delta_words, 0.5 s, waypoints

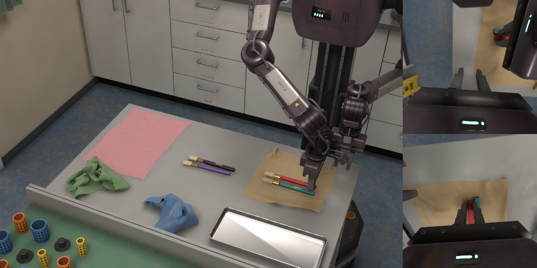R 347 1200 1247, 0 100 0, -42 0 -91, 15. L 451 1157 1295, -5 99 -10, -91 0 42, 30. Base. Camera 2069, -1 62 78, 100 1 0

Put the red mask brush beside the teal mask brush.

R right 1 down 2 open 15 L right 0 tipaway 0 B500500500
